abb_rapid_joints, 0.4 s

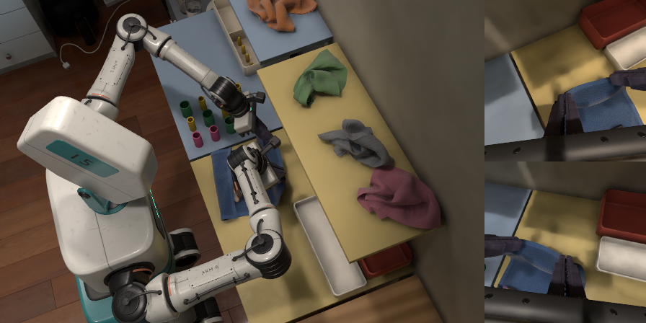R joints 102 7 -109 97 71 -64 93, 507 65 104, 45 15 -88, 11 -99 -11, 3. L joints 107 54 -119 112 -100 47 -138, 521 188 98, 39 -26 -88, -37 -92 11, 4. Torso joints 302. Base. Camera 267 -600 1515, 9 46 -88, 93 -35 -9
T_ROB_R: MoveAbsJ [101.7,6.5,-108.6,96.6,71.0,-63.9,93.1], vmax, fine, tool0;
T_ROB_R: g_MoveTo 3.1;
T_ROB_L: MoveAbsJ [107.0,53.7,-118.6,112.2,-99.5,47.2,-138.1], vmax, fine, tool0;
T_ROB_L: g_MoveTo 3.9;
Set_torso [301.8];
Set_base [0.0,0.0,0.0];

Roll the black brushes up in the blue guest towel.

T_ROB_R: MoveAbsJ [104.7,8.7,-104.8,103.0,76.6,-65.5,95.3], vmax, fine, tool0;
T_ROB_R: g_MoveTo 0.4;
T_ROB_L: MoveAbsJ [111.0,59.7,-116.7,117.7,-91.2,53.0,-142.5], vmax, fine, tool0;
T_ROB_L: g_MoveTo 0.0;
Set_base [0.2,0.0,0.0];
